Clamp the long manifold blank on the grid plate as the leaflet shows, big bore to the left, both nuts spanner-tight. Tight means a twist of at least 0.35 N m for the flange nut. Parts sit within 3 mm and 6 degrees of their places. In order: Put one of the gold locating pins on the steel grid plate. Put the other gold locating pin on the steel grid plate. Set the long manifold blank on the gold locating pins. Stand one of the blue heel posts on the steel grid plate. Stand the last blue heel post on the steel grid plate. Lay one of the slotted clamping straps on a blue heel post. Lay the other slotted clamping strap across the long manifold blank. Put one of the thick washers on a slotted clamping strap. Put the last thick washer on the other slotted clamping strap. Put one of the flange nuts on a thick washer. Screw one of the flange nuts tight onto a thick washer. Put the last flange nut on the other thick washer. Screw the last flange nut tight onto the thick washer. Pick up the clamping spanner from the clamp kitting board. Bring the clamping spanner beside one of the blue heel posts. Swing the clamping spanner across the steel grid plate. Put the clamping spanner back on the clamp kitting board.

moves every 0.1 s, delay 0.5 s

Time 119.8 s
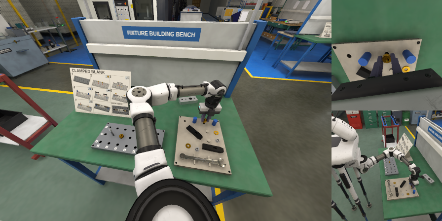C544 R564632360501600500600499500022e478569330 E508544

R447495485e453496473
R446499484e453499470
R446501484
R446501484
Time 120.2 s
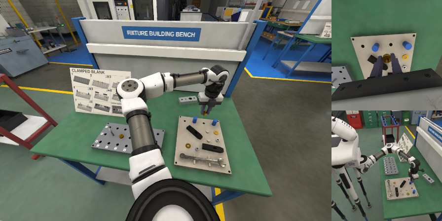C544 R557615358501600501600499500022e473560327 E508544

R446501484
R446500484e461504459
R446500484e464503456
R446500484e466505454
